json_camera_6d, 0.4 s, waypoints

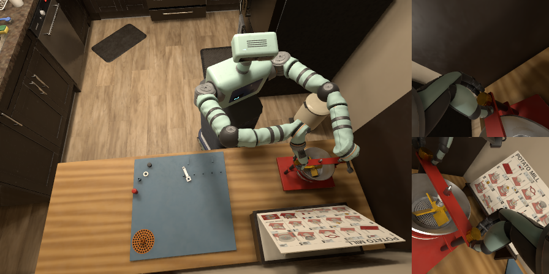R 434 124 1040, 1 43 90, 37 84 -40, 20, tips 12 23 104, 17 56 106, 4 54 104. L 663 106 1047, 1 43 90, -94 32 -14, 33, tips 13 -16 104, 18 -62 105, 3 -62 105. Base. Camera 1207, -1 -43 -90
{"right": {"position": [0.434, 0.124, 1.040], "rotation": [0.930, -0.335, 0.150, 0.366, 0.838, -0.403], "gripper": 0.020, "thumb": [0.012, 0.023, 0.104], "index": [0.017, 0.056, 0.106], "middle": [0.004, 0.054, 0.104]}, "left": {"position": [0.663, 0.106, 1.047], "rotation": [0.348, 0.846, -0.405, -0.937, 0.321, -0.136], "gripper": 0.033, "thumb": [0.013, -0.016, 0.104], "index": [0.018, -0.062, 0.105], "middle": [0.003, -0.062, 0.105]}, "base": [0.000, 0.000, 0.000]}

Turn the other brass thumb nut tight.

{"right": {"position": [0.435, 0.122, 1.041], "rotation": [0.928, -0.340, 0.151, 0.372, 0.836, -0.402], "gripper": 0.021, "thumb": [0.011, 0.021, 0.104], "index": [0.017, 0.057, 0.106], "middle": [0.004, 0.054, 0.104]}, "left": {"position": [0.663, 0.105, 1.047], "rotation": [0.348, 0.845, -0.405, -0.937, 0.321, -0.136], "gripper": 0.023, "thumb": [0.013, -0.023, 0.105], "index": [0.018, -0.056, 0.105], "middle": [0.003, -0.058, 0.105]}, "base": [0.000, 0.000, -0.001]}
